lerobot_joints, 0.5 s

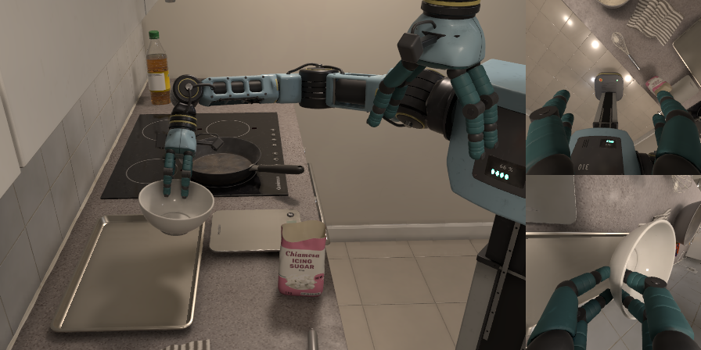R joints -47 74 55 74 -67 78 99, 408 -597 171, 51 38 -77, 47 63 62, 0, tips 18 -9 128, 19 5 130, -19 9 130, -19 -6 130. L joints 153 -14 -130 48 -12 104 -43, 407 -64 481, 0 0 -100, 0 -100 0, 112, tips 19 66 131, 19 -66 131, -19 -66 131, -19 66 131. Torso joints 801. Camera 957 181 733, -63 -60 -49, -69 73 -1
{"right_j1.pos": -46.7, "right_j2.pos": 73.5, "right_j3.pos": 55.1, "right_j4.pos": 74.2, "right_j5.pos": -66.7, "right_j6.pos": 77.7, "right_j7.pos": 98.7, "right_grip.pos": 0, "right_thumb_x.pos": 18.4, "right_thumb_y.pos": -9.0, "right_thumb_z.pos": 128.3, "right_index_x.pos": 18.6, "right_index_y.pos": 5.2, "right_index_z.pos": 129.5, "right_middle_x.pos": -18.6, "right_middle_y.pos": 9.1, "right_middle_z.pos": 129.6, "right_ring_x.pos": -18.6, "right_ring_y.pos": -6.2, "right_ring_z.pos": 129.7, "left_j1.pos": 152.9, "left_j2.pos": -14.2, "left_j3.pos": -130.2, "left_j4.pos": 47.6, "left_j5.pos": -12.2, "left_j6.pos": 103.9, "left_j7.pos": -42.6, "left_grip.pos": 100, "left_thumb_x.pos": 18.6, "left_thumb_y.pos": 66.1, "left_thumb_z.pos": 131.0, "left_index_x.pos": 18.6, "left_index_y.pos": -66.1, "left_index_z.pos": 131.1, "left_middle_x.pos": -18.6, "left_middle_y.pos": -66.1, "left_middle_z.pos": 131.1, "left_ring_x.pos": -18.6, "left_ring_y.pos": 66.1, "left_ring_z.pos": 131.0, "t1.pos": 801.1}

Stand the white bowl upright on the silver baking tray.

{"right_j1.pos": -47.8, "right_j2.pos": 72.9, "right_j3.pos": 48.5, "right_j4.pos": 73.5, "right_j5.pos": -65.5, "right_j6.pos": 64.6, "right_j7.pos": 118.7, "right_grip.pos": 0, "right_thumb_x.pos": 18.4, "right_thumb_y.pos": 6.6, "right_thumb_z.pos": 120.3, "right_index_x.pos": 18.6, "right_index_y.pos": -22.4, "right_index_z.pos": 110.5, "right_middle_x.pos": -18.6, "right_middle_y.pos": -24.9, "right_middle_z.pos": 103.6, "right_ring_x.pos": -18.6, "right_ring_y.pos": 26.8, "right_ring_z.pos": 104.8, "left_j1.pos": 152.9, "left_j2.pos": -14.1, "left_j3.pos": -130.2, "left_j4.pos": 47.8, "left_j5.pos": -12.2, "left_j6.pos": 103.9, "left_j7.pos": -42.6, "left_grip.pos": 100, "left_thumb_x.pos": 18.6, "left_thumb_y.pos": 66.1, "left_thumb_z.pos": 131.0, "left_index_x.pos": 18.6, "left_index_y.pos": -66.1, "left_index_z.pos": 131.1, "left_middle_x.pos": -18.6, "left_middle_y.pos": -66.1, "left_middle_z.pos": 131.1, "left_ring_x.pos": -18.6, "left_ring_y.pos": 66.1, "left_ring_z.pos": 131.0, "t1.pos": 801.2}
